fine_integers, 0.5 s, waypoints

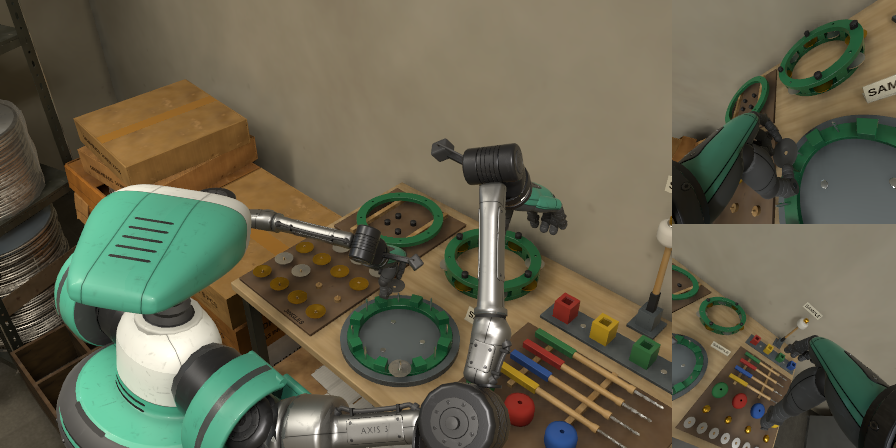R 536 -307 417, 0 0 -100, 100 0 0, 96, tips 15 -12 123, 21 106 124, 4 106 125, -13 107 122, -28 104 102. L 607 30 60, 0 1 -100, -94 -33 0, 23, tips 17 -20 106, 16 -73 107, 6 -44 68, -10 -41 61, -21 -40 55. Base. Camera -223 -769 1107, 52 61 -60, 73 -68 -6
53591,-30731,41736,22206,22218,39,9600,1497,-1203,12307,2111,10564,12424,396,10633,12533,-1254,10668,12163,-2814,10436,10223,60663,3021,6032,-25626,18092,117,2302,1659,-2038,10619,1649,-7320,10737,627,-4360,6831,-962,-4091,6102,-2128,-4038,5517,0,0,0

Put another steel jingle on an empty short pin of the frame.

53541,-30656,41737,22205,22220,35,9600,1492,-1200,12307,2113,10562,12425,393,10631,12533,-1256,10666,12164,-2815,10434,10224,61043,2279,5464,-25620,18090,14,2022,1650,-2166,10624,1648,-7021,10652,625,-4361,6821,-978,-4039,6152,-2097,-4038,5516,4,2,0
